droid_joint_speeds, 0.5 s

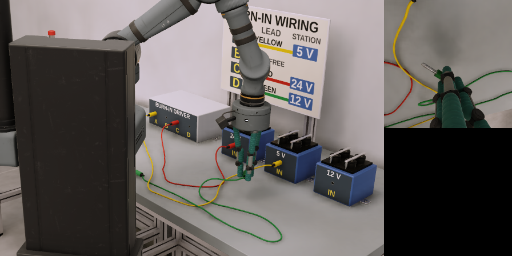R joints 3 82 44 114 -7 27 -80, 245 -351 70, 0 1 -100, -20 -98 -1, 18. Torso joints 857. Base. Camera -1165 -373 714, 93 12 -35, 13 -99 3

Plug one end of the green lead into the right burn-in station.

[0.32, -0.12, 0.33, -0.95, -0.19, 0.72, 0.31, 1.00, -0.006, 0.000, 0.000, 0.000]
